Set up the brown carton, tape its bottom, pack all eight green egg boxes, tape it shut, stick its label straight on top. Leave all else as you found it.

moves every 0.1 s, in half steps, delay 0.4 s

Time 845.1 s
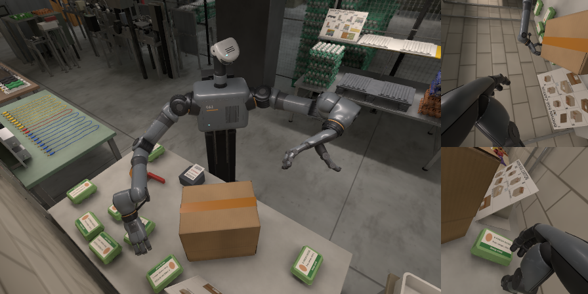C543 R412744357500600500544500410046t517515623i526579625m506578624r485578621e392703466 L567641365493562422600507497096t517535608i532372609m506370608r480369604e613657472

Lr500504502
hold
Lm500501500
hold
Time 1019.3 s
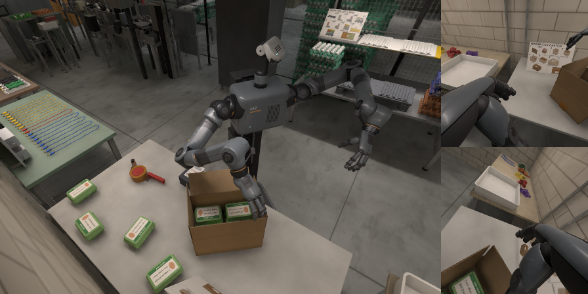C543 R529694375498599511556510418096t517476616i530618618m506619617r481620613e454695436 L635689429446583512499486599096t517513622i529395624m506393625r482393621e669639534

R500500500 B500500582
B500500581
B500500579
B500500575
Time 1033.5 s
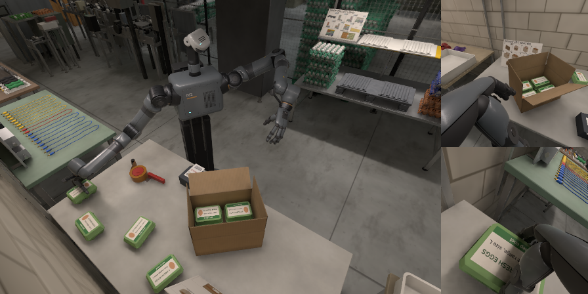C543 R282778455514596478421525556096t517482620i529608623m506608623r482609620e361715515 L553688472445583508493486599096t517513622i529395624m506393625r482393621e580639582

Rt500503501i500495502m500499500r500499500
Rt500514503i499488503m500497500r500498500
Rt500524504i499483504m500492500r500496500
Rt500527504i499484503m500489500r500494501
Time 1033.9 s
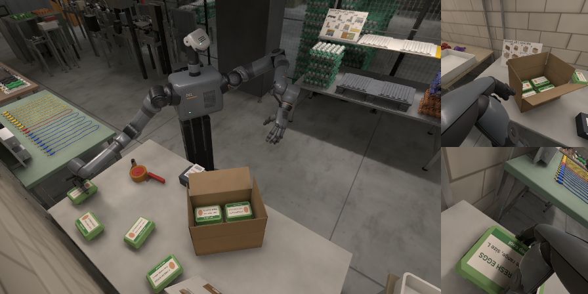C543 R282779455514596478421525556096t517485621i529605624m506595624r483594621e361715515 L553688472445583508493486599096t517513622i529395624m506393625r482393621e580639582

Rt500528504i499483502m500483499
Rt500531505i499480500
Rt500532505i499482500
Ri499484500m500486499
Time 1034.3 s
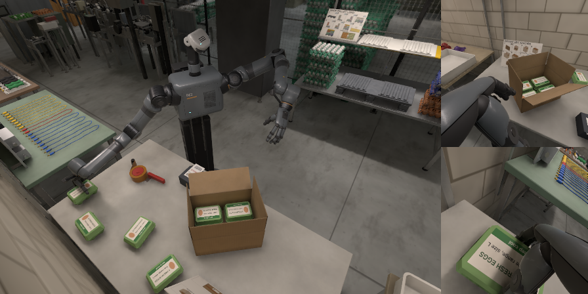C543 R282778455514596477421525556092t517489622i528598626m506596624r483595621e361715515 L553689472445583508493486599096t517513622i529395624m506393625r482393621e580639582

hold
hold
hold
hold
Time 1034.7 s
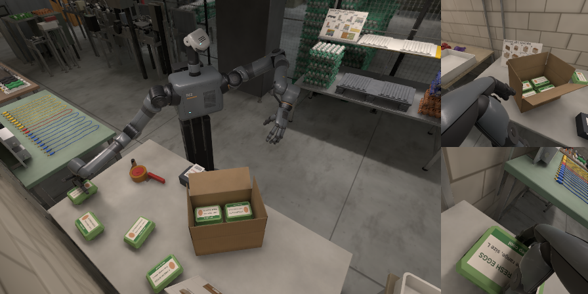C543 R282778455514596477421525556091t517487622i528595626m506594625r483594621e361715515 L553688472445583508493486599096t517513622i529395624m506393625r482393621e580639582

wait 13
Rt501533505i499485500r500496500
hold
hold
hold
hold
hold
hold
hold
hold
hold
hold
hold
hold
Rt500532505i500485501r500495500
hold
hold
hold
Ri500485501r499495500
R500496500t501531505i500485501r499495500
R500474500i500485501r499495501
R501450498500496500500t500531505i500484501r499495501e488492519
R509430492498484493500i500484501r499495501
R522418484498474486500i500484501r499496500
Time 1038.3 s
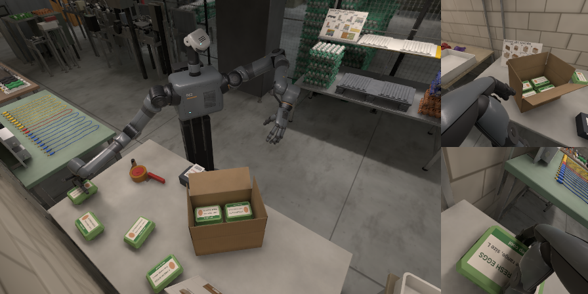C543 R282778455515596477421525556091t517487622i528595625m506594625r483594621e360715515 L553689472445583508493486599096t517513622i529395624m506393625r482393621e580639582

R538414473498472483500i500484501r499496500
R552416464496472485500i500484501r499496500
R560420460497474488500i500484501r499495500
R565424457498474489500i500484501r499495500
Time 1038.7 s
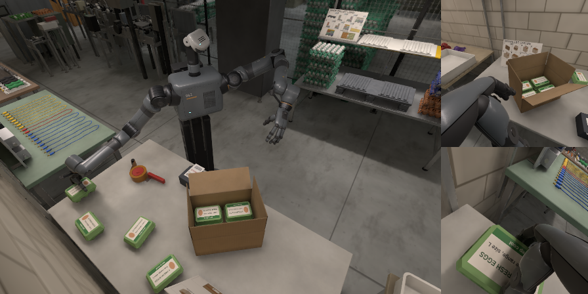C543 R283770454518596478419527552091t517487622i528595625m506594625r483594621e359713518 L553688472446583508493486599096t517513622i529395624m506393625r482393621e580639582

R568426456498476489500i500484501r499495500e494492488
R571428456497478490500t501530505i500484501r499495500e496492485
R573432457497480490500i500484501r499495500e500496480
R575434457497480490500i500484501r499495501e501498473
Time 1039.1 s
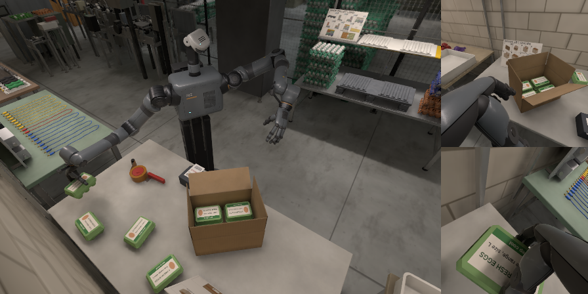C543 R294753448532593482413537534091t517487622i528595625m506594624r483594621e357712519 L553688472445583508493486599096t517513622i529395624m506393625r482393621e580639582

R577436455497480490500t500530505i500484501r499495501e492488481
R579438455496480492500i500484501r499495500e476468492
R580440458498482493500i500484501r499496500e466454499
R581442459498482493500i500484501r499496500e461446498
